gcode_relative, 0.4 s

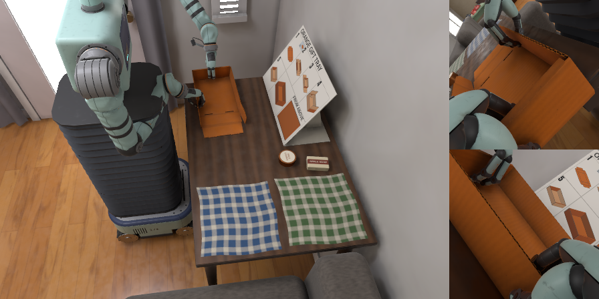R 295 59 24, 10 2 -99, 97 22 10, 0, tips 13 36 102, 17 46 104, 3 44 105. L 373 251 17, 0 3 -100, -4 100 3, 3, tips 13 -32 103, 19 -48 104, 3 -48 103. Base. Camera 290 -987 1063, 7 60 -79, 99 -13 -1

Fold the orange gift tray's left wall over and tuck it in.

T1 G91 G1 X0.3 Y-0.1 Z-0.1
T2 G91 G1 X0.8 Y2.1 Z4.9 A-0.6 B-0.4 C0.1 S0.0
T2 M100 (thumb) -3.2 19.0 10.2
T2 M100 (index) 1.9 -11.3 5.8
T2 M100 (middle) -0.3 -4.3 1.7
